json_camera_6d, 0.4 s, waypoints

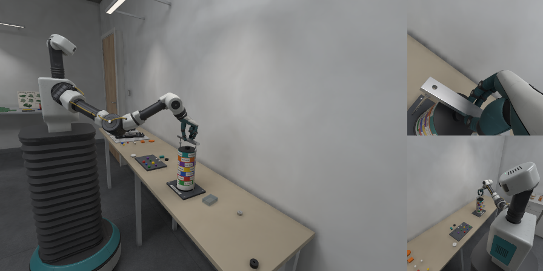R -84 15 1075, -7 96 25, 79 -10 60, 18, tips 14 29 125, 24 62 126, 6 62 125, -10 43 56, -22 42 51. Base. Camera 609, 7 -96 -26
{"arm": {"position": [-0.084, 0.015, 1.075], "rotation": [-0.605, -0.243, 0.758, 0.793, -0.100, 0.601], "gripper": 0.018, "thumb": [0.014, 0.029, 0.125], "index": [0.024, 0.062, 0.126], "middle": [0.006, 0.062, 0.125], "ring": [-0.010, 0.043, 0.056], "little": [-0.022, 0.042, 0.051]}, "base": [0.000, 0.000, 0.000]}

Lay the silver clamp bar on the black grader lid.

{"arm": {"position": [-0.086, 0.017, 1.076], "rotation": [-0.589, -0.272, 0.761, 0.804, -0.099, 0.587], "gripper": 0.003, "thumb": [0.019, 0.060, 0.113], "index": [0.021, 0.045, 0.120], "middle": [0.006, 0.050, 0.119], "ring": [-0.010, 0.044, 0.055], "little": [-0.022, 0.042, 0.052]}, "base": [0.000, 0.000, -0.001]}
